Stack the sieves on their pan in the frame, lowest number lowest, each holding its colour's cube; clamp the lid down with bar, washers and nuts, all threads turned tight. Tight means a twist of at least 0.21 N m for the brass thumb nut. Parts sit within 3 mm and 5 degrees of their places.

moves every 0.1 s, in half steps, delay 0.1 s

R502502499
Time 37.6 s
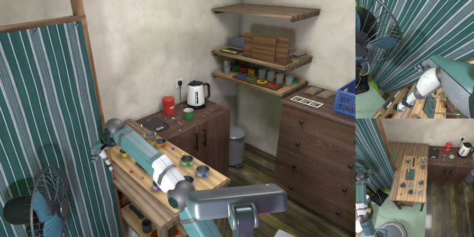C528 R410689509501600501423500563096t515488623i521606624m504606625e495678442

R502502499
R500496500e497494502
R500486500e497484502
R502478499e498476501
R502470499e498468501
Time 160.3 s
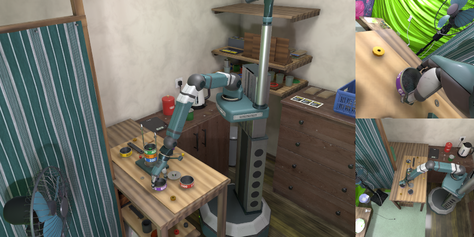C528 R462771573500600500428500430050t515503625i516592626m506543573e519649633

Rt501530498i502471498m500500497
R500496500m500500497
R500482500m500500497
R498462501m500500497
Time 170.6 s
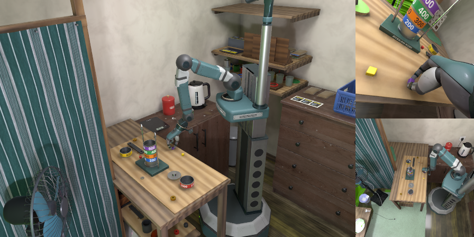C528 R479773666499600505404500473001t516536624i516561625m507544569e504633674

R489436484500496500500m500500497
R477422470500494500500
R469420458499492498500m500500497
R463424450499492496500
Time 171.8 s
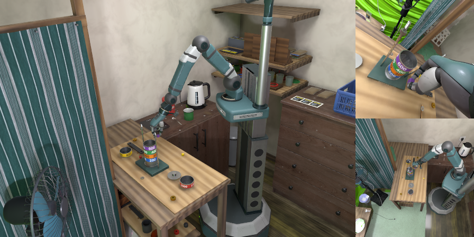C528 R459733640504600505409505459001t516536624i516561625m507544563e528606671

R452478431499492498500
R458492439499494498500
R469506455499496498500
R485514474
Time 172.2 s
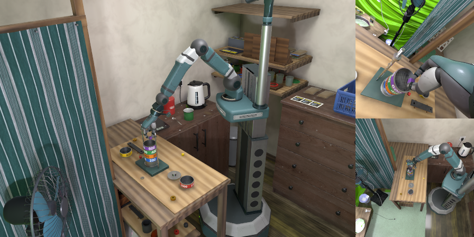C528 R448727625505600505411507454001t516536624i516561625m507544563e526609666

R496512491
R499504496t499513495i502486495m500501500
hold
hold
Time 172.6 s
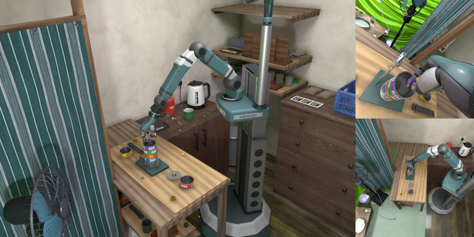C528 R447729623505600505412507454002t516536624i515561625m507545563e524612664

R504514502
R505528504500498500500
R504536502
R500534500
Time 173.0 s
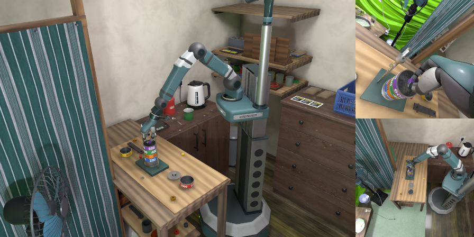C528 R448732623505600505412507453002t515536623i515561625m507545562e523613663

R500528500
R500518500
R501508502500500500500
hold
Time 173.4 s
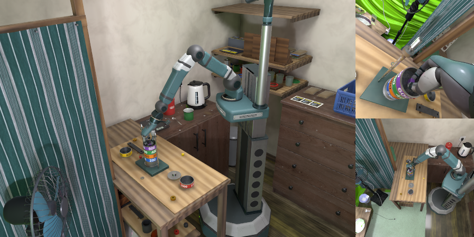C528 R448738623505600505412507453002t515536623i515561625m507545562e520616662

hold
R500500500
Rt501510497i502489497
Rt500503499i500496499
Rt500499500i500501500
Rt500497500i500503500
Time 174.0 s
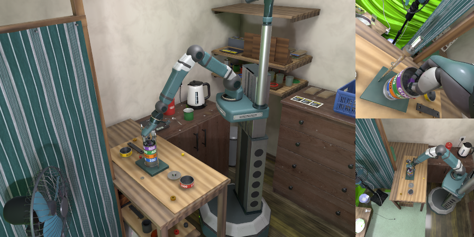C528 R448738623505600505412507453002t515536624i515561625m507545562e520616662

hold
Rt500498500
Rt500497500m500499502
Rt500496500m500499506
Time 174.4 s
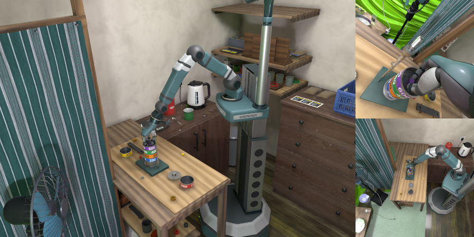C528 R448738623505600505412507453006t515533624i515564625m507545563e520616662

R500496500
R500478500t500497500i500501500
R501458504m499500502
R511446524500504500500m499500502
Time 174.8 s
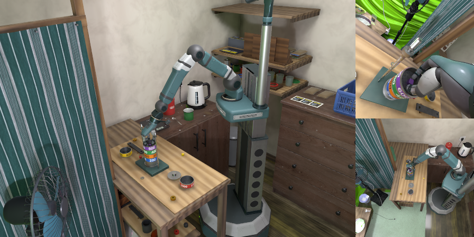C528 R448738623505600505412507453010t515529624i515565625m507544568e521615662

R523446547500508500500t500499501
R525474572498514501500m500500502
R517506588497520502500m500500502
R493528592496524501500m500500502
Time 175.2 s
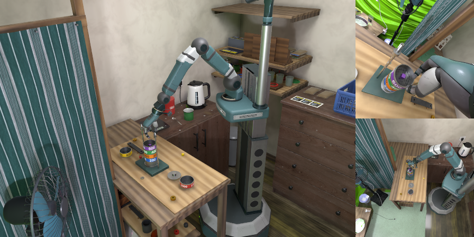C528 R452727632505600504409506458012t515528624i515566625m506544570e527607668

R467538586496524501500m500500502
R444544575497522502500m500500502
R428544561497520502500m500500502
R419542548497518502500m500500502
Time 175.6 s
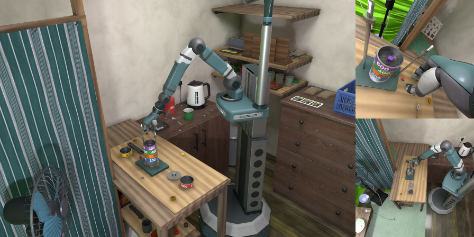C528 R448733647504600500404504472012t515527625i515566625m506544572e522610674

R412540538497514502500
R409540531497512502500
R408542525497512502500
R406542516496510505500
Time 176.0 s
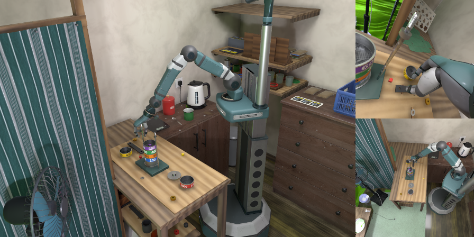C528 R431742656503600498401503484012t515528625i515566625m506543574e510622677

R408542507496508505500
R415542500
R425540493499502503500
R444536492
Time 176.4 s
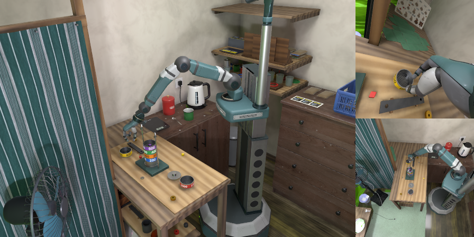C528 R410752659501600495400501491012t515528625i515566625m506543574e501638678

R466530492
R487516495
R496506498
hold
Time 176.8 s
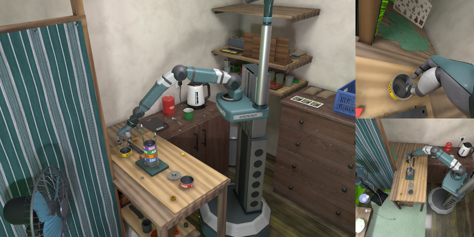C528 R402758657501600495400500491012t515528625i515566625m506543574e497649677

hold
R501504497t500494500i499506500
R501510497t500482500i499518500
R500514500t501471500i500529500
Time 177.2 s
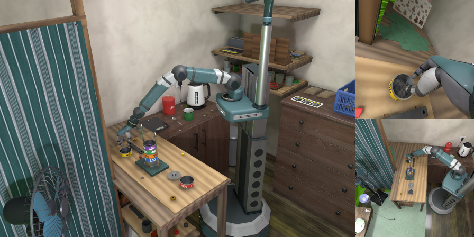C528 R402759657500600495400500491013t515527625i515567625m506543574e497650677

R500518500t500466498i500533498
R500522500i501523498
R501528497t500487498
R501534497
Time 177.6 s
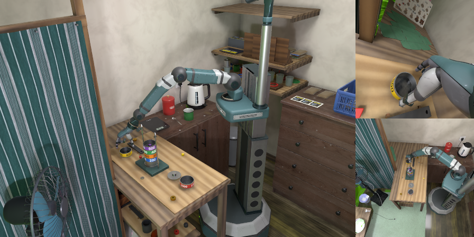C528 R402762657500600495400500491060t515496625i515599625m506543574e496652677

R501538497500500500500
R499530498
R502522499
R500510500
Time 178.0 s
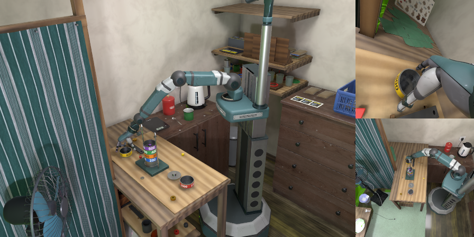C528 R402770657501600495400500491071t515488623i516606624m506543574e495658676

hold
hold
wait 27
Rt500506502i500488502
Rt500511502i500483502
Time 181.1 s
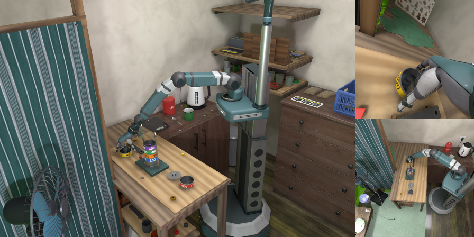C528 R402771657500600495400500491071t515488623i516605624m506543574e495659676

Rt500511501i500484501
Rt500511500i500489500
Ri500503500
Rt500508501i500490500m500500499
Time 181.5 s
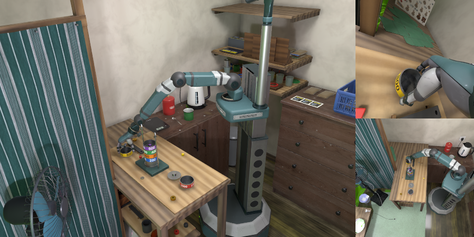C528 R402771657500600495400500491052t515499624i515589625m506543574e495659676

Rt500518502i501478499m500500497
Rt501526501i502467497
Rt501528500i502471497m500500497
R500496500t501531499i502471496m500500497
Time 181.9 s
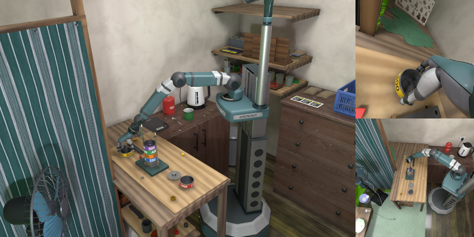C528 R402771657500600495400500491051t515499625i515587626m506544571e495659676

R500490500m500500497
R499470498m500500497
R499448496t502531499m500500497
R494424485500498500500
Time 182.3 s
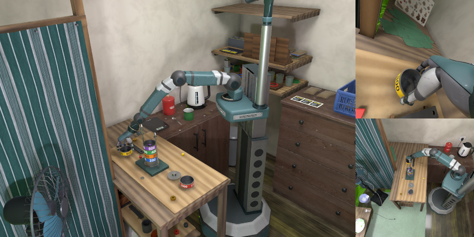C528 R402767656500600495400500491050t515500625i515587626m506544568e495657676

R492410471m500500497
R493404458499496498500
R500408451497496499500
R509414443497494499500m500501498
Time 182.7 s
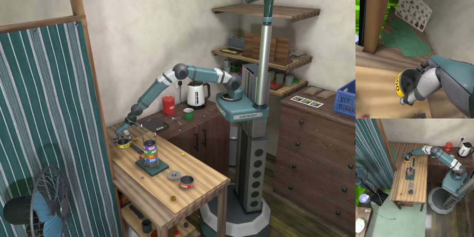C528 R401749650501600494401500488050t515500625i515587626m506544565e498646675

R519420436497494499500
R533430431497494499500
R548440428497492499500
R563452433497492499500
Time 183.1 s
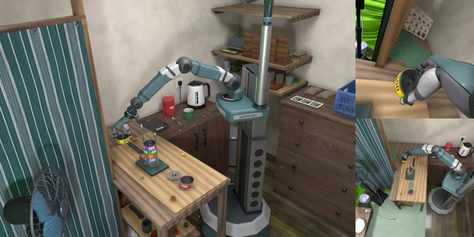C528 R404734638501600492401500485051t515500625i515587626m506545563e504635670

R575462439496492498500
R586472448496492498500
R594480460496492498500
R600486473496494498500
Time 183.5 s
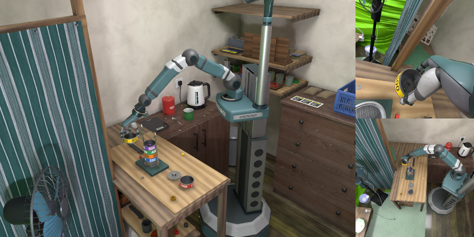C528 R421726625502599489402499478051t515500625i515587626m506545563e513623666

R602490486498494497500
R594496496499494498500
R580502503
R554508504499498498500
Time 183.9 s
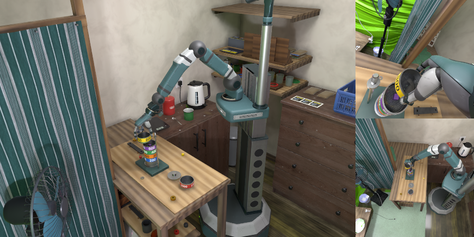C528 R439724622503599488403499474051t515500625i515587626m506545563e523612666

R531512503
R513510501
hold
hold
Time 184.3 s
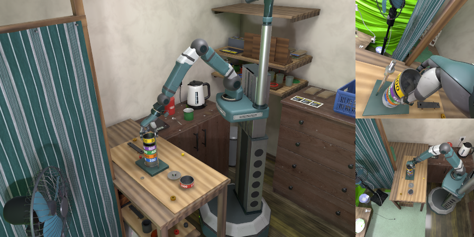C528 R447726623503599487404500474051t515500625i515587626m506545563e526609666

hold
R499506498
R496512498
R496514498
R497512499
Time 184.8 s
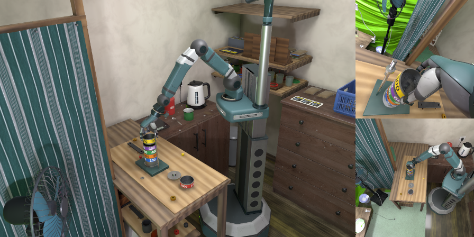C528 R447727623503599487404500474051t515500625i515587626m506545563e525610665

R499508503
R499504506
R498504504504494502500
R499506498508488502500
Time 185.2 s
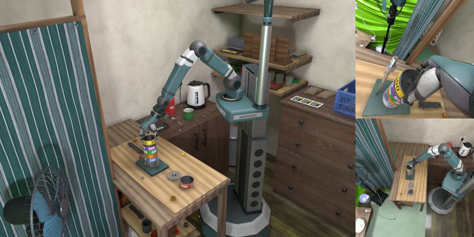C528 R447729623503599488404500474051t515500625i515587626m506545563e524611665

R501508494509486503500
R503508493509486503500
R503504498507490503500
hold
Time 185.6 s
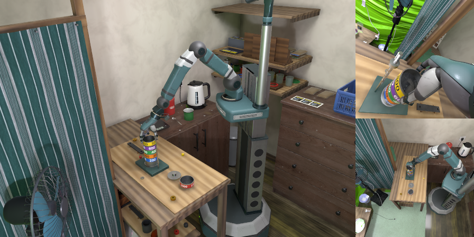C528 R447731623502600494406500465051t515500625i515587626m506545563e523612664

R500500500500500500500
hold
Rt501523500i502478498
Rt500508501i500492500
Rt500499500i500501500
Rt500497500i500503500
Rt500495500i500504500
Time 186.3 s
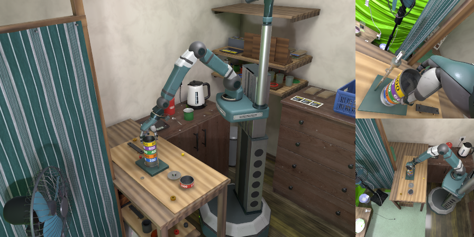C528 R447731623502600495407500463053t515498625i515589625m506545563e523612664

Rt500491498i500514499m500499505
Rt500492498m500498507
Rt500497499i500508499m500498508
Rt500501501m500500506
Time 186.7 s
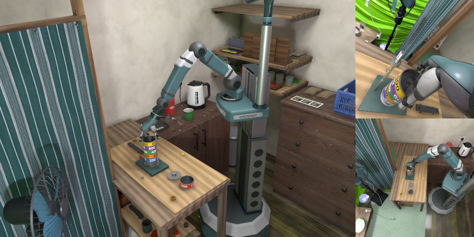C528 R447731623502600495407500463068t515490623i515603625m506543568e523612664

Ri500499500m500501504
R500496500
R500478500
R507458503m500500501
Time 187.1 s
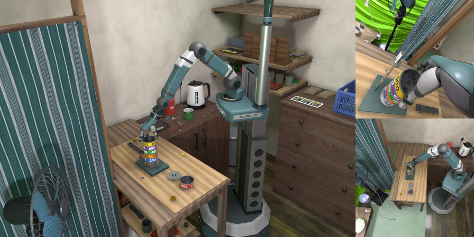C528 R447731622502600495407500463066t515491624i515602625m506543573e523612664

R529446514
R555448528501498502500
R576470540503496501500
R587494545506494501500
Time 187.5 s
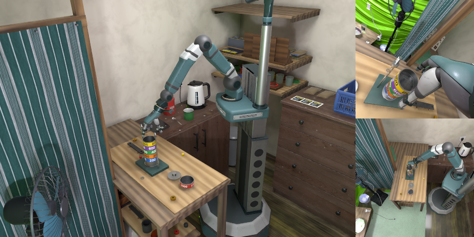C528 R454720626501600495407499462065t515492624i515602625m506543574e531604668

R588518544506492501500
R586536540506492501500
R579552538506492501500
R570566535506494501500
